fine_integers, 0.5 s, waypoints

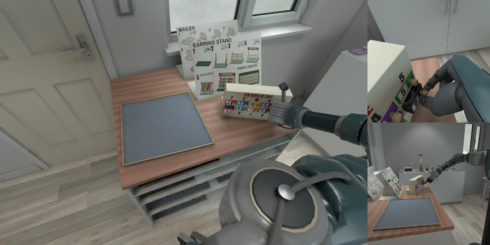R 92 -755 887, 36 -53 -77, -83 -56 0, 0, tips 15 35 124, 16 55 125, 6 45 63, -10 42 56, -22 42 51. Base. Head -50 48. Camera 100 -68 1420, 43 -51 -74, -77 -64 0
9234,-75496,88744,23747,-12539,8651,0,1529,3529,12413,1615,5507,12545,611,4505,6304,-1043,4211,5575,-2203,4203,5052,0,0,0,-8720,8330

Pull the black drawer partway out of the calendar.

8983,-74600,88623,23510,-12865,8579,0,1809,6292,11231,2158,2836,11167,607,4507,6294,-1048,4200,5626,-2158,4205,5033,-4,-20,1,-8715,8331
